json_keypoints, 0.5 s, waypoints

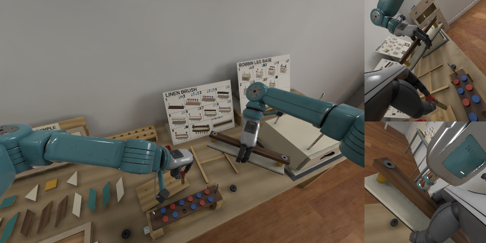R 469 -207 969, -1 -1 -100, -91 40 0, 50, tips 16 14 124, 21 79 126, 5 80 125. L 376 18 966, 3 -3 -100, -68 73 -5, 6, tips 15 -33 124, 15 -62 125, 6 -44 63. Base. Camera 135 6 1424, 74 4 -67, 5 -100 0
{"right": {"points": [469.7, -205.4, 1089.4, 501.0, -220.8, 969.3, 436.6, -192.4, 969.5], "thumb": [16.2, 14.1, 124.3], "index": [21.3, 79.2, 125.6], "middle": [4.6, 79.7, 125.2]}, "left": {"points": [372.4, 21.8, 1086.0, 367.6, 27.3, 965.5, 385.1, 8.7, 966.7], "thumb": [15.4, -32.6, 124.2], "index": [15.4, -61.9, 124.9], "middle": [6.1, -44.5, 62.7]}, "base": [0.0, 0.0, 0.000]}

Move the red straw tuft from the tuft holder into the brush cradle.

{"right": {"points": [468.8, -206.3, 1090.6, 493.4, -218.6, 970.5, 442.6, -196.2, 970.7], "thumb": [18.2, 37.8, 120.4], "index": [20.2, 64.7, 123.3], "middle": [3.8, 72.8, 123.8]}, "left": {"points": [371.5, 20.7, 1086.4, 368.8, 24.3, 966.0, 382.4, 9.8, 966.9], "thumb": [16.2, -41.4, 121.8], "index": [16.4, -53.8, 122.6], "middle": [6.0, -44.5, 62.7]}, "base": [-20.3, -54.1, 0.146]}
